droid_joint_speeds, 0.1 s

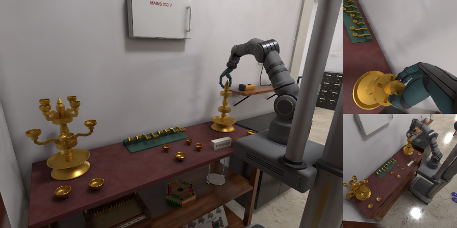R joints -2 31 -32 71 30 71 -51, 531 -126 293, -30 -11 -95, 89 32 -32, 28, tips 12 19 104, 20 60 105, 5 59 105. Torso joints 560. Base. Camera -349 845 523, 80 -51 -32, -53 -85 1

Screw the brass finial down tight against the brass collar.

[-0.63, -0.01, -0.61, 0.24, -0.42, -0.27, 2.23, 0.84, 0.000, 0.000, 0.000, 0.000, 0.000, 0.000, 0.000, 0.000, 0.000, 0.000, 0.000, 0.000, 0.00]
